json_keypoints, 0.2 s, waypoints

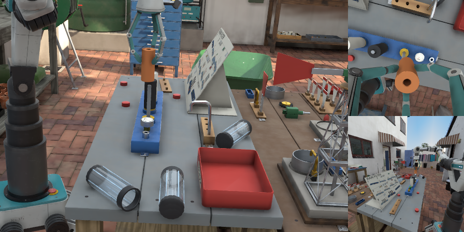R 346 -451 256, 0 0 -100, -64 -77 0, 36, tips 0 -23 199, 21 13 199, -21 13 199. Base. Camera -128 -1680 574, 40 85 -36, 91 -40 6
{"arm": {"points": [347.0, -451.0, 375.9, 364.3, -429.3, 255.8, 328.6, -472.1, 255.9], "thumb": [0.0, -22.6, 198.7], "index": [21.5, 13.3, 199.0], "middle": [-21.4, 12.7, 199.2]}, "base": [0.0, 0.0, 0.000]}

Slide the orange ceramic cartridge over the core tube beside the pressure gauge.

{"arm": {"points": [356.9, -444.7, 366.5, 370.3, -428.3, 246.6, 343.9, -460.0, 246.4], "thumb": [0.0, -9.9, 195.6], "index": [4.5, 3.1, 193.3], "middle": [-4.8, 2.0, 193.6]}, "base": [0.1, 0.1, 0.000]}
